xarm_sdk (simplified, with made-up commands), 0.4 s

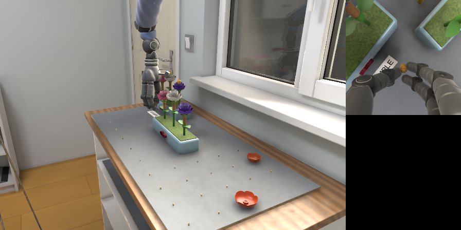R 736 138 80, -4 -10 -99, -82 -57 9, 4, tips 0 -15 176, 15 15 178, -15 7 176. Base. Camera 262 -943 469, 44 83 -35, 88 -47 0
arm.set_servo_cartesian([736.2, 138.1, 80.5, 174.9, -3.2, -54.6])
arm.set_gripper_position(22)
arm.move_thumb(0.0, -15.3, 176.1)
arm.move_index(15.2, 15.0, 178.2)
arm.move_middle(-15.2, 7.1, 176.4)
base.move(0.0, 0.0, 0.0)

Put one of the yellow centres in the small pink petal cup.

arm.set_servo_cartesian([733.0, 85.3, 167.2, 174.3, -3.1, -69.3])
arm.set_gripper_position(0)
arm.move_thumb(0.0, -11.8, 174.7)
arm.move_index(15.2, 9.3, 176.1)
arm.move_middle(-15.2, 7.2, 176.4)
base.move(0.0, 0.1, 0.0)
